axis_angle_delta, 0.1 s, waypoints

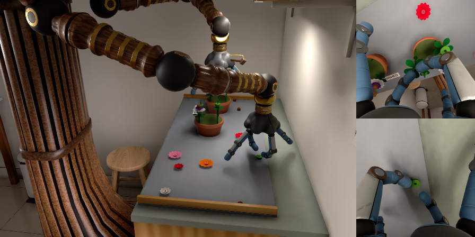R 774 -78 876, 0 0 -100, 51 -86 0, 31, tips 0 -25 162, 146 0 158, 0 26 163, -146 0 157. L 605 184 1046, 0 0 -100, 35 -94 0, 8, tips 0 14 162, 121 0 174, 0 -13 162, -121 0 174. Base. Camera 631 -1174 1511, -15 90 -41, 99 14 -3

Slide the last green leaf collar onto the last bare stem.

right position: 0.0 0.0 -0.3; gripper: 3.1; thumb: 0.0 0.0 0.0; index: 0.0 0.0 0.0; middle: 0.0 0.0 0.0; ring: 0.0 0.0 0.0
left position: 0.0 0.0 -0.1; rotation: 0.14 0.14 -0.98 0.8; gripper: 0.0; thumb: 0.0 -0.3 -0.2; index: 0.0 0.0 0.0; middle: 0.0 0.4 -0.3; ring: 0.0 0.0 0.0
base: 0.0 0.0 -0.1
